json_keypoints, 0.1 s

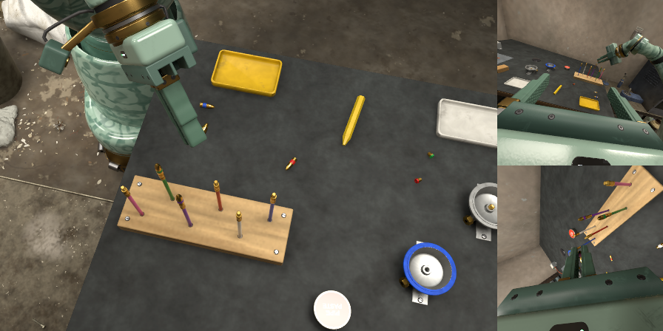R 638 -149 190, 71 -4 -71, -71 -4 -71, 7. L 455 259 241, 67 -74 -10, -74 -67 6, 110. Camera 861 -238 627, -32 24 -92, 60 80 0
{"right": {"points": [553.6, -143.9, 274.7, 648.0, -148.2, 199.4, 628.9, -149.2, 180.4]}, "left": {"points": [374.6, 347.3, 252.8, 406.7, 214.9, 245.0, 502.5, 302.4, 236.9]}}

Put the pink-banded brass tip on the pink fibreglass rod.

{"right": {"points": [528.4, -179.5, 274.5, 625.3, -188.2, 203.1, 610.9, -178.0, 186.5]}, "left": {"points": [374.7, 347.4, 252.7, 407.0, 215.1, 244.8, 502.7, 302.7, 236.6]}}
